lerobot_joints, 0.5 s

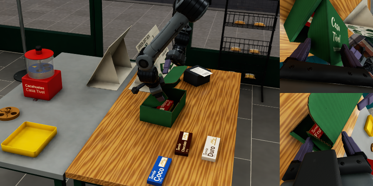R joints 12 18 -91 100 10 -40 -40, 185 167 170, 26 66 -70, 71 36 60, 81. L joints 57 68 -112 88 -40 35 -63, 254 345 170, -26 -66 -71, 27 -75 60, 81. Torso joints 657. Base. Camera 326 1838 948, 1 -88 -47, -100 -2 2
{"right_j1.pos": 11.8, "right_j2.pos": 18.3, "right_j3.pos": -91.1, "right_j4.pos": 100.3, "right_j5.pos": 9.7, "right_j6.pos": -40.1, "right_j7.pos": -40.2, "right_grip.pos": 86, "left_j1.pos": 56.6, "left_j2.pos": 68.4, "left_j3.pos": -112.3, "left_j4.pos": 87.8, "left_j5.pos": -39.7, "left_j6.pos": 35.0, "left_j7.pos": -63.3, "left_grip.pos": 86, "t1.pos": 656.9, "forward.pos": 0.0, "left.pos": 0.0, "turn_left.pos": 0.0}

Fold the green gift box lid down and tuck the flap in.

{"right_j1.pos": 10.2, "right_j2.pos": 15.3, "right_j3.pos": -92.7, "right_j4.pos": 92.0, "right_j5.pos": 12.0, "right_j6.pos": -34.8, "right_j7.pos": -40.9, "right_grip.pos": 85, "left_j1.pos": 51.6, "left_j2.pos": 64.8, "left_j3.pos": -112.8, "left_j4.pos": 82.0, "left_j5.pos": -35.4, "left_j6.pos": 36.1, "left_j7.pos": -64.6, "left_grip.pos": 85, "t1.pos": 656.8, "forward.pos": 0.0, "left.pos": 0.0, "turn_left.pos": 0.0}
